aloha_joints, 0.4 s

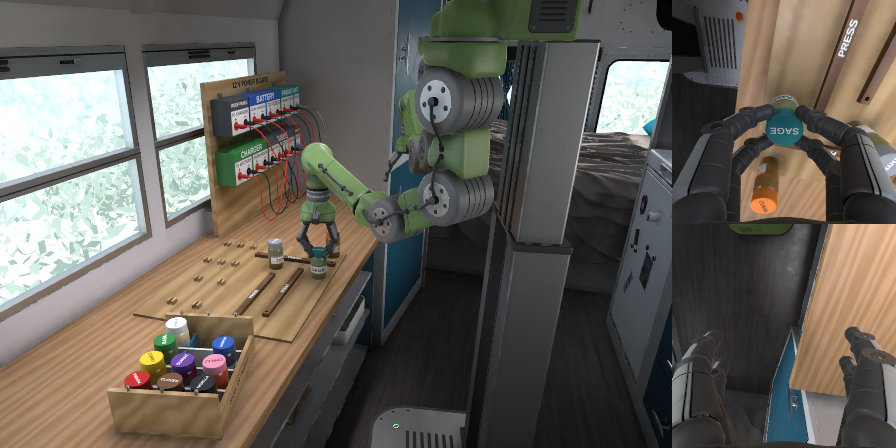R joints 80 -16 74 60 107 162 26, 150 -595 169, 0 0 -100, 100 2 0, 126, tips 18 -74 147, 18 74 147, -18 74 147, -18 -74 147. L joints -46 -5 52 61 127 139 -3, 382 -116 86, 0 0 -100, 100 6 0, 21, tips 18 19 146, 18 -18 146, -18 -17 146, -18 18 147. Torso joints 707. Base. Camera 169 1059 634, 13 -92 -37, -99 -14 0
[-0.801, -0.088, 0.903, 1.073, 2.220, 2.418, -0.057, 0.16, 0.018, 0.019, 0.146, 0.018, -0.018, 0.146, -0.018, -0.017, 0.146, -0.018, 0.018, 0.147, 1.397, -0.279, 1.288, 1.042, 1.874, 2.831, 0.454, 1.00, 0.018, -0.074, 0.147, 0.018, 0.074, 0.147, -0.018, 0.074, 0.147, -0.018, -0.074, 0.147, 0.707, 0.000, 0.000, 0.000]

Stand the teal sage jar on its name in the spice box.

[-0.782, -0.129, 1.047, 1.037, 2.118, 2.552, -0.179, 0.03, 0.018, 0.007, 0.142, 0.018, 0.001, 0.139, -0.018, 0.001, 0.138, -0.018, -0.002, 0.138, 1.397, -0.281, 1.290, 1.042, 1.874, 2.831, 0.454, 1.00, 0.018, -0.074, 0.147, 0.018, 0.074, 0.147, -0.018, 0.074, 0.147, -0.018, -0.074, 0.147, 0.707, 0.000, 0.000, 0.000]
